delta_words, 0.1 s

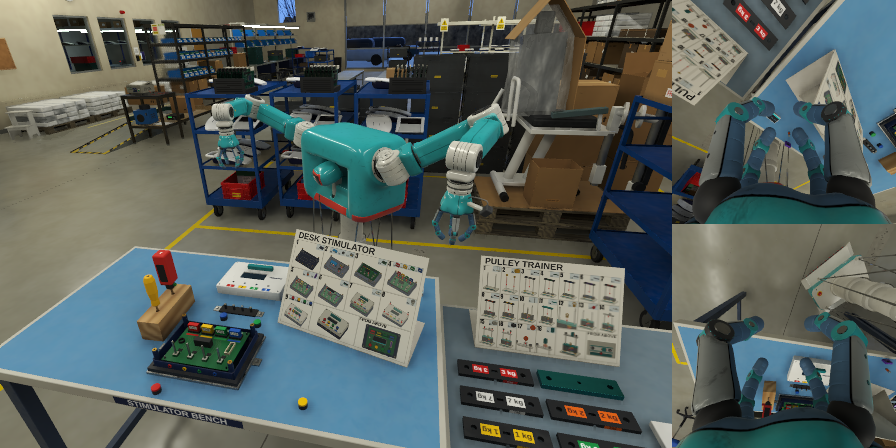R -454 477 1518, 1 100 1, 69 0 -72, 61, tips 0 -37 123, 37 0 123, 0 37 123, -37 0 123. L 293 476 849, -2 100 0, -24 0 -97, 32, tips 0 23 123, 23 0 123, 0 -23 123, -23 0 123. Base. Camera 800, -1 45 89, 100 2 0

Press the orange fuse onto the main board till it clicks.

R right 1 away 1 close 1t500500500i500500501m500500500r499500500 L right 1 up 1 away 1 tipaway 0 open 1t500500500i500500500m500500500r500500500 B501498539
